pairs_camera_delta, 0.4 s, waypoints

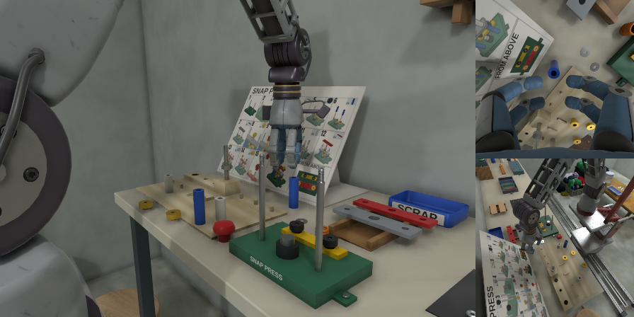R 109 17 757, 2 98 22, -29 22 -93, 32, tips 18 -24 131, 18 24 131, -18 23 130, -18 -24 130. Camera 1104, -2 -97 -22

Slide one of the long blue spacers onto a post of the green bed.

position x=+1 y=+38 z=+10 rotation rx=+0.6 ry=+0.0 rz=-0.1 grip=+1 thumb thumb_x=+0 thumb_y=+0 thumb_z=+0 index index_x=+0 index_y=+0 index_z=+0 middle middle_x=+0 middle_y=+0 middle_z=+0 ring ring_x=+0 ring_y=+1 ring_z=+0
